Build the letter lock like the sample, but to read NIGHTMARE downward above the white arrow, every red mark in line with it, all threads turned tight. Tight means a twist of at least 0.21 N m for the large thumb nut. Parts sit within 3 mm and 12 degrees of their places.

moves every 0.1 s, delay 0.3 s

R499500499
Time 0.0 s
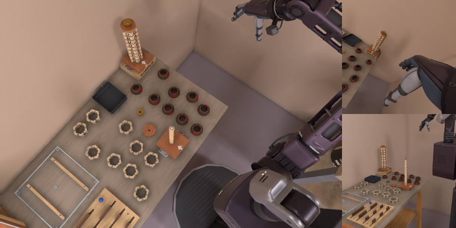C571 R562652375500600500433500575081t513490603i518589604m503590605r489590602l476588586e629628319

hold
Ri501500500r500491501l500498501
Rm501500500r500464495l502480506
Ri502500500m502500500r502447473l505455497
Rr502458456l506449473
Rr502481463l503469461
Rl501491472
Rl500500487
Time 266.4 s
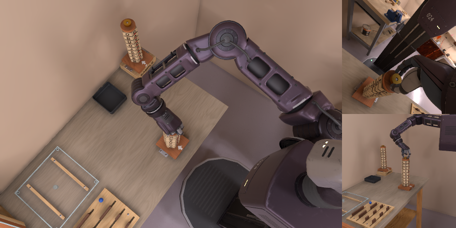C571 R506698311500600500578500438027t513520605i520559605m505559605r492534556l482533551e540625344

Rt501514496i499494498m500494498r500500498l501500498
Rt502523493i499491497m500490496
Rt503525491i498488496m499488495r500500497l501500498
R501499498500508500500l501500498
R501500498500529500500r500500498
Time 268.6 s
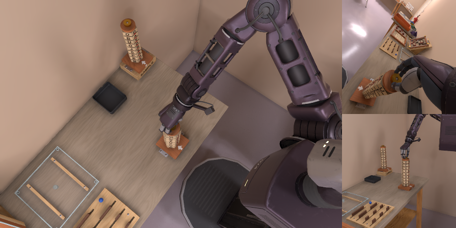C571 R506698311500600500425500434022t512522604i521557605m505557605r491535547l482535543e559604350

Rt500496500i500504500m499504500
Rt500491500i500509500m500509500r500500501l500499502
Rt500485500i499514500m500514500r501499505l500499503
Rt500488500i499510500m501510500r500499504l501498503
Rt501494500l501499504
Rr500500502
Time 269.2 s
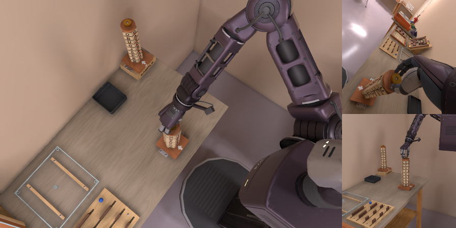C571 R506698311500600500424500434036t512515605i521564605m504565605r491535548l481534544e559604350

Rl500500503
Rr500500502
Rr500500502
R500500498
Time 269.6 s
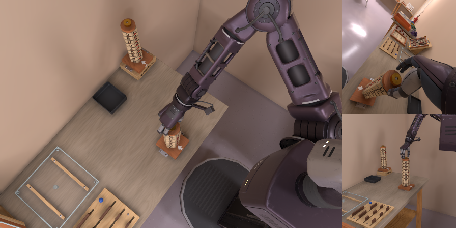C571 R506698311500600500424500434053t513507605i520572605m505572605r492534553l482533549e559604350

Rr500500502
hold
hold
R500500498500493500500t500505500i500495500m500495500
R500500498500487500500
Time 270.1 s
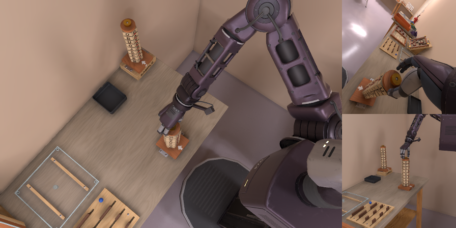C571 R506698311500600500424500434053t513507605i520572605m505572605r492534555l482533550e558604350

R500500500500484500500t500505500i500495500m500495500
R500500501500483500500t500501500i500499500m500499500
R500499499500483500500t500507499i500496499m500497499r500500499
R500499497500480500500t500502500i500498500m500498500r500499500
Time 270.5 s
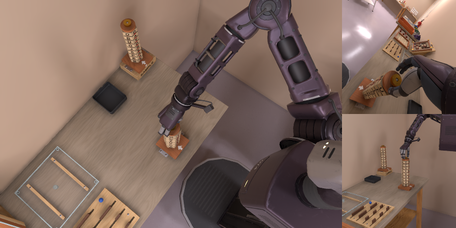C571 R506698311500600500434500425043t513511605i520567605m505567605r492534555l482533550e564615358

R500500498501470500500t500507499i500496499m500496499r500500499e496528504
R500501499501458500500t500499500i500501500m500500501r500500501
R499500499500450500500e475524491
R499500498500447500500
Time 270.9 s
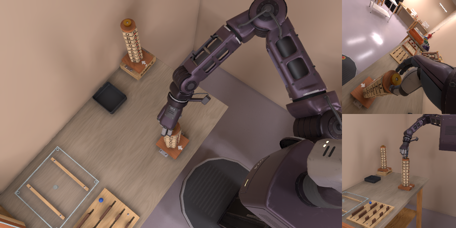C571 R506698311500600501459500409036t513515604i520564605m505564605r492533555l482533550e566627362

R500499498500447500500e464510480
R501500498500448500500e462497475
R501500498501448500500e460480468
R500499498501451500500e460469462
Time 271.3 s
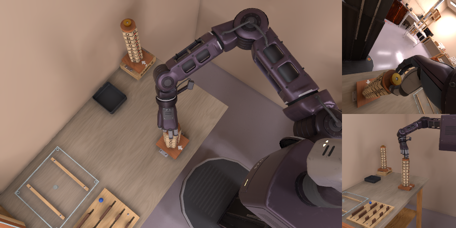C571 R506698311500600500526500403038t513514604i520565605m505565606r492534556l482533550e555635357

R500499499501467500500e475474472
hold
hold
Rt500504500i500495500m500494499
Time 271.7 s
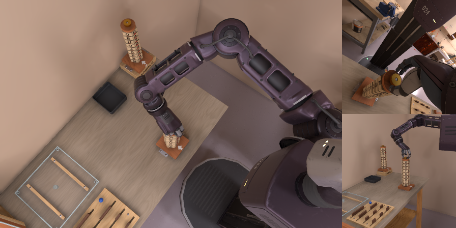C571 R506698310500600500577500436038t513514604i520565605m505565606r492534556l482533550e541627345

hold
Rt500504500m500495499
Rt500503500i500496500m500496500
Rt500503500i500496500m500496500
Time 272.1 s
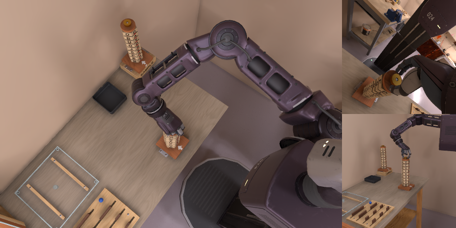C571 R506698311499600500578500438032t513517604i520561605m505561605r492534556l482533550e540626345

Rt500503500i500496500m500496500
Rt500501500i500496500m500501500
Rt500499500i500496500
Rt500505499i500499500m500497499r500500499
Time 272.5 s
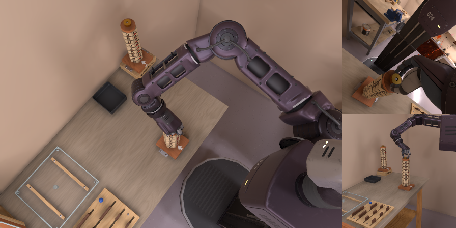C571 R506698311499600500578500438025t513519604i520556605m505558605r492534556l482533550e540626345

Rt501515497i499495499m500493498r500500498l500500499
R500499499500503500500t501514497i499495498r500500497l501500498
R500499498500521500500t501515496i499493498m500493498
R500500498500540500500t501515496m500492498r500500498l501501498
R501500498500553500500t501517495i499491497m500491497r500500498l501500498e537509533
R501499499500556500500m499490497r500500498l500500498e544513535
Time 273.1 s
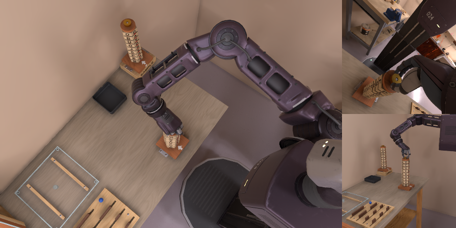C571 R506698311500600500572501431022t513521604i520556605m505557605r492534553l482533548e542626346

R500499499500557500500r500500498l500500498
R500500499500557501500t502520494i498491498m499489496r500500498l500500498
R500500499500556501500t503522493i498490497m500487495r500500498
R499499499499555501500r500501498l500501498
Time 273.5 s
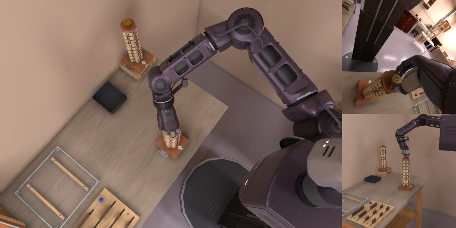C571 R506698311500600501508501400021t512522604i521555605m505557605r492534551l482533546e557629358

R499499499499545500500
R499500499500534500500r500501499
R500499500500523500500
R500499500500513500500
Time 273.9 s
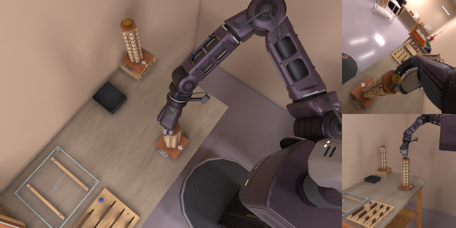C571 R506698310499600500441500420021t512522604i520555605m505557605r492534548l482534543e564617359

Rt505522492r499501499l500501500
hold
hold
hold
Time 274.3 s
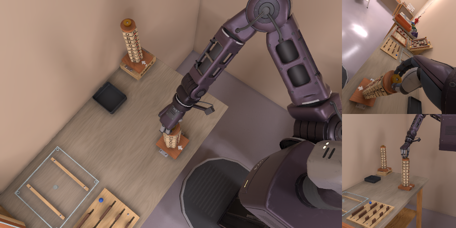C571 R506698310500600500425500434021t510522604i521554605m505557605r492535548l482535543e559605351

Rt504513497i498494499m500491497
Rt501502500i500499500m500498500
Rt500498500i500502500m500502500
Rt500497500i500503500m500504500
Rt500493500i500508500m500507500r500499501l500499501
Rt501486500i500517500m500514499r500499504l500500502
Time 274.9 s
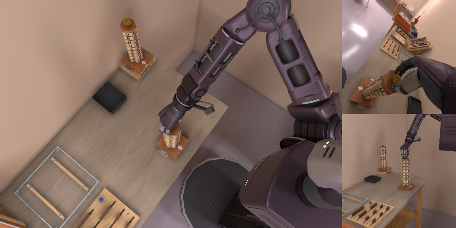C571 R506698310500600500425500434024t511521604i521556605m506559606r491535547l482535543e559604351

Ri499515499m500510499r500499503l500499503
Rt502493500i499507500r500499505
Rl501498504
Rr500500504
